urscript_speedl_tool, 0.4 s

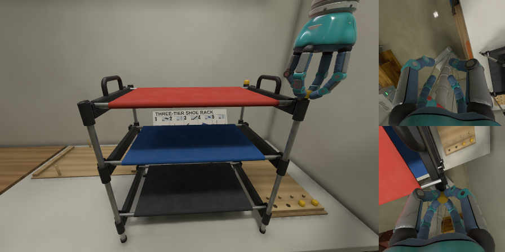R 237 50 293, 0 100 0, 46 0 -89, 12, tips 0 -12 121, 14 0 121, 0 14 121, -12 0 121. L -353 -7 20, -17 98 -8, -44 0 90, 40, tips 0 27 123, 27 0 123, 0 -27 123, -26 0 123. Base. Head -26 23. Camera 497, 0 39 92, 100 0 0

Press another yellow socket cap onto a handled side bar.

speedl(in_tool([0.000, 0.003, 0.037, 0.00, 0.00, 0.00]), a=5) # right
rq_move(255) # right
set_thumb([0.001, 0.000, -0.002]) # right
set_index([0.000, 0.000, 0.005]) # right
set_middle([0.000, 0.000, 0.000]) # right
set_ring([0.000, 0.000, 0.000]) # right
speedl(in_tool([0.000, -0.001, 0.000, 0.00, 0.00, 0.00]), a=5) # left
rq_move(173) # left
set_thumb([0.000, 0.000, 0.000]) # left
set_index([0.000, 0.000, 0.000]) # left
set_middle([0.000, 0.000, 0.000]) # left
set_ring([0.000, 0.000, 0.000]) # left
set_base([0.000, 0.000, 0.000])
set_head([0.00, 0.00])
